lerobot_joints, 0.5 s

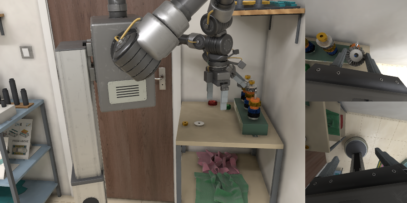R joints 134 0 -134 130 -32 12 -152, 377 -89 298, 0 0 -100, 0 -100 0, 110. L joints 77 47 -86 105 -40 -30 -75, 655 220 250, 67 -32 -67, -43 -90 0, 55. Torso joints 885. Base. Camera -36 -998 670, 18 92 -35, 98 -20 -4
{"right_j1.pos": 134.0, "right_j2.pos": 0.3, "right_j3.pos": -133.7, "right_j4.pos": 130.1, "right_j5.pos": -32.3, "right_j6.pos": 12.3, "right_j7.pos": -151.8, "right_grip.pos": 100, "left_j1.pos": 77.2, "left_j2.pos": 47.4, "left_j3.pos": -86.0, "left_j4.pos": 105.0, "left_j5.pos": -40.4, "left_j6.pos": -29.7, "left_j7.pos": -75.2, "left_grip.pos": 50, "t1.pos": 884.6, "forward.pos": 0.0, "left.pos": 0.0, "turn_left.pos": 0.0}

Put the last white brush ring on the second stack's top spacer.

{"right_j1.pos": 133.9, "right_j2.pos": 0.4, "right_j3.pos": -133.8, "right_j4.pos": 130.1, "right_j5.pos": -32.3, "right_j6.pos": 12.3, "right_j7.pos": -151.9, "right_grip.pos": 100, "left_j1.pos": 78.0, "left_j2.pos": 44.8, "left_j3.pos": -85.6, "left_j4.pos": 101.6, "left_j5.pos": -40.8, "left_j6.pos": -28.8, "left_j7.pos": -75.7, "left_grip.pos": 43, "t1.pos": 884.7, "forward.pos": 0.1, "left.pos": 0.0, "turn_left.pos": 0.0}
